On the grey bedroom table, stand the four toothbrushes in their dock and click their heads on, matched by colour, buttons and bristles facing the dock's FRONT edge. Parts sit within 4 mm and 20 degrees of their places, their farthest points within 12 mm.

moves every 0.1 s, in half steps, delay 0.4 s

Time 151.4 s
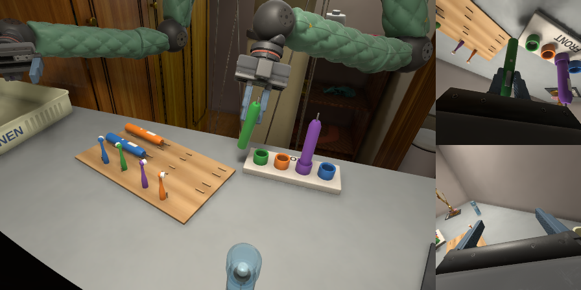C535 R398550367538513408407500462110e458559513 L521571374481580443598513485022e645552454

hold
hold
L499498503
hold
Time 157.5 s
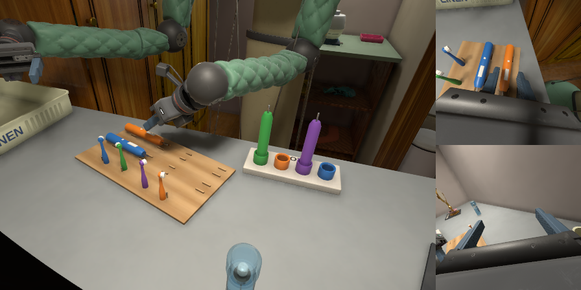C535 R397550367538513408407500462110e458560513 L459591399433567533556514582037e573565480

hold
hold
hold
L502496499
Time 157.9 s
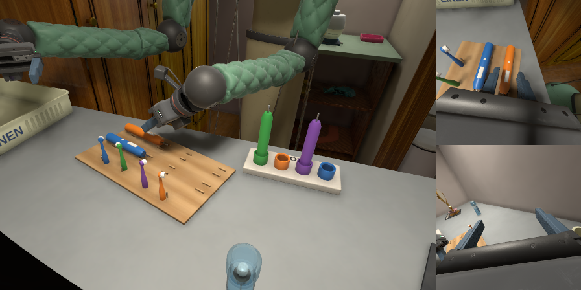C535 R397550367538513408407500462110e458560513 L459591399433566534555514582037e572564481

L504496499
hold
hold
hold
L495508504
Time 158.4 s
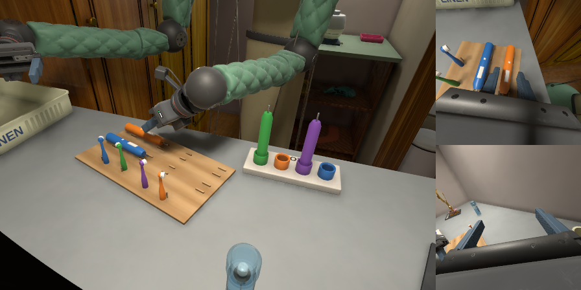C535 R397550367538513408407500462110e458560513 L459591399433566534555514582037e572564481

L488520507
L486524508e507502480
L489524504e525504464
L496524500e520504469
L499518498500498500500e504500483
